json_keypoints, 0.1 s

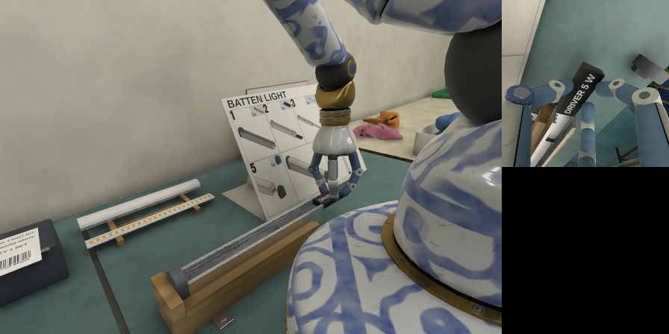R 152 -311 69, -5 8 -100, -76 64 9, 28, tips 0 -25 146, 17 13 144, -16 13 144. Base. Camera 218 228 351, 19 -90 -38, -98 -19 -5
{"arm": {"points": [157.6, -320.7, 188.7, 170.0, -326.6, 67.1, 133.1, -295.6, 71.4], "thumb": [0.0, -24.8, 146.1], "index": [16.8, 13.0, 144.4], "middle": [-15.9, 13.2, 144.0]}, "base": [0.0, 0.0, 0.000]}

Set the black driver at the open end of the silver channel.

{"arm": {"points": [153.5, -323.5, 184.6, 161.2, -325.8, 63.7, 135.6, -304.3, 66.4], "thumb": [0.0, -18.0, 143.7], "index": [15.5, 9.4, 143.3], "middle": [-14.6, 8.8, 142.7]}}
